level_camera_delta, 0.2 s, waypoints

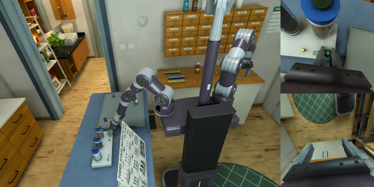R 716 684 1096, 0 100 0, -99 0 -10, 94. L -326 1061 932, -53 85 -4, -6 1 100, 21. Base. Camera 1111, -4 59 81, 100 6 0

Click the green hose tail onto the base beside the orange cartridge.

R499500500501500500500 L500498501500500500510 B499500500
